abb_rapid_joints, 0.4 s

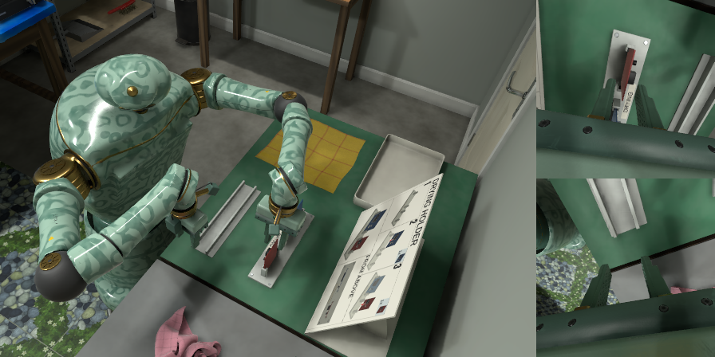R joints 127 38 -88 128 144 -112 38, 428 -122 96, 0 1 -100, 100 -1 0, 43. L joints 123 12 -90 75 -111 106 128, 610 4 98, 1 -14 -99, -99 -13 0, 29. Torso joints 117. Base. Camera 911 -544 1042, -35 56 -75, 81 58 6
T_ROB_R: MoveAbsJ [127.4,38.0,-87.6,128.1,143.8,-111.6,37.8], vmax, fine, tool0;
T_ROB_R: g_MoveTo 42.9;
T_ROB_L: MoveAbsJ [122.6,11.9,-89.9,75.3,-110.8,106.2,127.7], vmax, fine, tool0;
T_ROB_L: g_MoveTo 28.9;
Set_torso [117.3];
Set_base [0.0,0.0,0.0];

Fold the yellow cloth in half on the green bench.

T_ROB_L: MoveAbsJ [125.2,20.4,-88.9,92.8,-110.6,109.1,133.2], vmax, fine, tool0;
T_ROB_L: g_MoveTo 35.0;
